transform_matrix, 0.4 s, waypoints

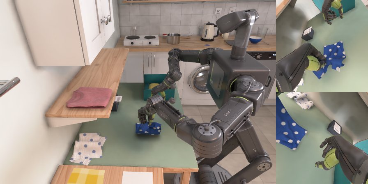R 397 -146 935, 1 0 -100, 100 -3 1, 35, tips 12 8 124, 21 75 126, 5 40 110, -10 39 106, -21 41 97. L 453 91 960, -1 0 -100, -41 91 1, 0, tips 15 -39 124, 22 -51 126, 2 -50 125, -12 -47 121, -27 -49 109. Base. Camera 463 883 1625, 5 -86 -51, -100 -4 -3
right matrix: 0.027 1.000 0.008 0.397 1.000 -0.027 -0.002 -0.146 -0.002 0.008 -1.000 0.935; gripper: 0.035; thumb: 0.012 0.008 0.124; index: 0.021 0.075 0.126; middle: 0.005 0.040 0.110; ring: -0.010 0.039 0.106; little: -0.021 0.041 0.097
left matrix: -0.911 -0.412 -0.009 0.453 -0.412 0.911 0.004 0.091 0.007 0.007 -1.000 0.960; gripper: 0.000; thumb: 0.015 -0.039 0.124; index: 0.022 -0.051 0.126; middle: 0.002 -0.050 0.125; ring: -0.012 -0.047 0.121; little: -0.027 -0.049 0.109
base: 0.000 0.000 0.000

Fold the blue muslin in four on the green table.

right middle: 0.005 0.039 0.110; ring: -0.010 0.039 0.107
left matrix: -0.775 -0.631 -0.007 0.444 -0.632 0.775 0.001 0.084 0.004 0.005 -1.000 1.002; thumb: 0.020 -0.077 0.102; index: 0.018 -0.027 0.114; middle: 0.005 -0.041 0.119; ring: -0.012 -0.047 0.122; little: -0.028 -0.049 0.109
